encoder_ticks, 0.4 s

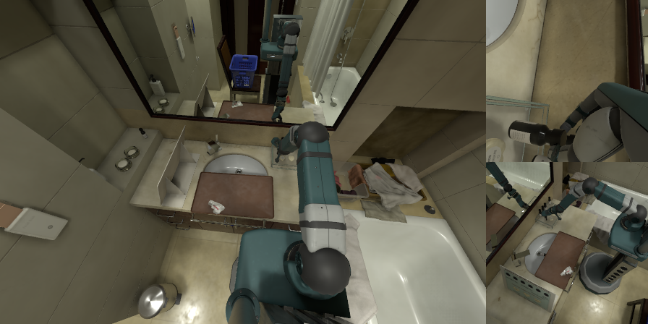R joints -4 68 83 -23 -53, 755 34 925, 44 -45 -78, 72 70 0, 11, tips 15 27 125, 15 63 125, 6 43 74. Torso joints 813. Base. Head 8 55. Camera 11 183 1754, 57 8 -82, 14 -99 0
1999,2823,2994,1787,1443,11,15,27,125,15,63,125,6,43,74,813,0,0,2048,2139,2673

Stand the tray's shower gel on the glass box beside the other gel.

2009,2824,2924,1947,1622,9,15,28,124,15,61,125,6,43,72,813,0,0,2048,2139,2672
